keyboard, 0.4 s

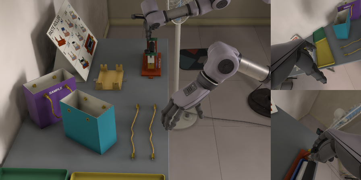R 36 913 1799, -1 100 0, 9 0 100, 18, tips 15 30 124, 22 64 125, 5 62 125, -12 42 56, -28 39 51. L 122 754 924, 0 100 0, 98 0 20, 96, tips 15 12 123, 26 -105 124, 5 -106 125, -16 -106 122, -40 -102 103. Base. Camera 1041, -2 57 82, 100 3 0

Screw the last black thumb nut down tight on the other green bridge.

R> r1 e42 x15
